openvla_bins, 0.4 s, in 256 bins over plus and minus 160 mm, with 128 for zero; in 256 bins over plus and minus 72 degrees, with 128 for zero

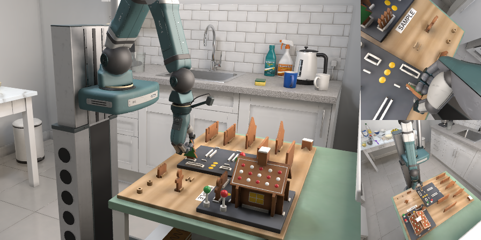R 30 99 1196, 34 64 69, -50 74 -44, 1, tips 8 20 117, 20 35 105, 5 37 103. Base. Camera 489, 2 -96 -28

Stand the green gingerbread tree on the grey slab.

128 127 128 128 128 128 32 129 118 134 129 142 131 128 128 122 128 128 128
